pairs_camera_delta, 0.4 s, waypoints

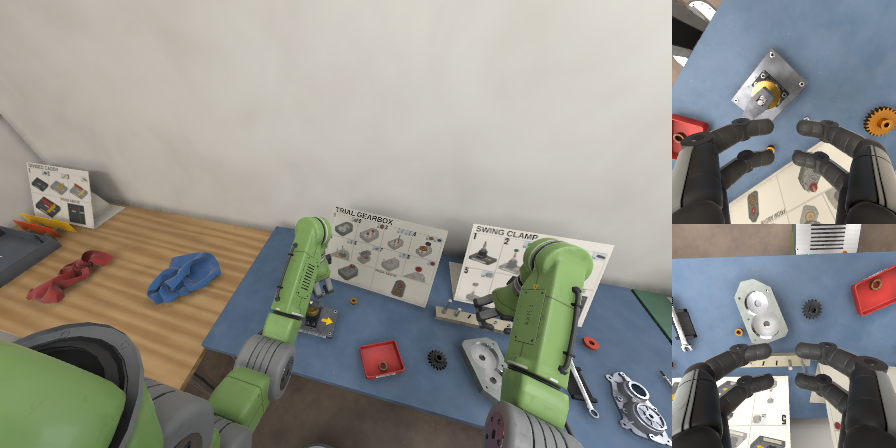R 408 256 614, 0 74 67, -97 -16 18, 22, tips 18 -19 131, 18 19 130, -18 19 130, -18 -19 131. L -60 207 788, 0 74 67, -46 -60 66, 21, tips 18 19 130, 18 -18 130, -18 -17 130, -18 17 130. Base. Camera 833, 0 -74 -67

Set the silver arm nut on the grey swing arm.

R: position x=+0 y=+0 z=+0 thumb thumb_x=+0 thumb_y=+0 thumb_z=+0 index index_x=+0 index_y=+0 index_z=+0 middle middle_x=+0 middle_y=+0 middle_z=+0 ring ring_x=+0 ring_y=+0 ring_z=+0 | L: position x=+6 y=+8 z=+104 rotation rx=+0.2 ry=-37.2 rz=-34.0 grip=-1 thumb thumb_x=+0 thumb_y=-2 thumb_z=+1 index index_x=+0 index_y=+1 index_z=+0 middle middle_x=+0 middle_y=-1 middle_z=+1 ring ring_x=+0 ring_y=+1 ring_z=+1 | base forward=+0 left=+0 turn_left=+0.0
